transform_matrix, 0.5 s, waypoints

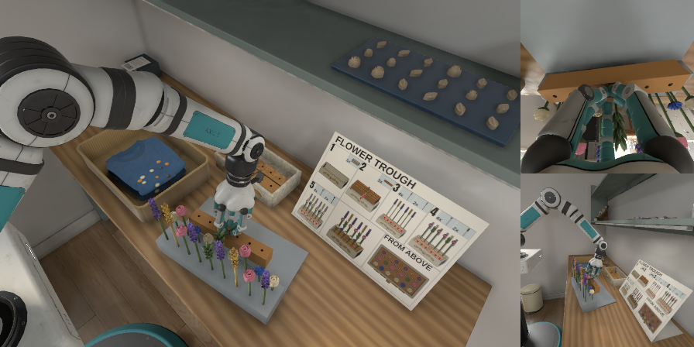R 547 -45 127, -32 -8 -94, -68 -67 29, 11, tips 0 -7 146, 11 -2 146, 11 13 146, -10 13 146, -9 -1 147. Base. Camera 294 -403 847, 47 46 -76, 72 -70 2
matrix: 0.659 -0.681 -0.320 0.547 -0.735 -0.674 -0.080 -0.045 -0.161 0.288 -0.944 0.127; gripper: 0.011; thumb: 0.000 -0.007 0.146; index: 0.011 -0.002 0.146; middle: 0.011 0.013 0.146; ring: -0.010 0.013 0.146; little: -0.009 -0.001 0.147
base: 0.000 0.000 0.000

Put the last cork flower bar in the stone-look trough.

matrix: 0.848 -0.487 -0.210 0.579 -0.517 -0.847 -0.123 -0.037 -0.118 0.213 -0.970 0.155; gripper: 0.000; thumb: 0.000 0.004 0.139; index: -0.007 0.002 0.134; middle: -0.001 0.000 0.136; ring: 0.000 0.000 0.137; little: 0.013 0.002 0.133
